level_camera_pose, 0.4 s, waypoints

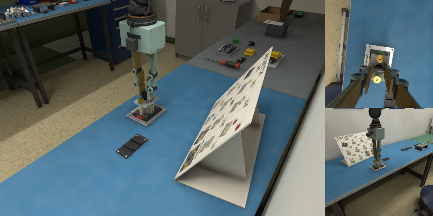R -61 446 714, 0 100 0, 80 0 -60, 31. Base. Camera 553, 0 59 81, 100 1 0
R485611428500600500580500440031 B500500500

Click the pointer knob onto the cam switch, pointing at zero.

R485615428501600500580499440021
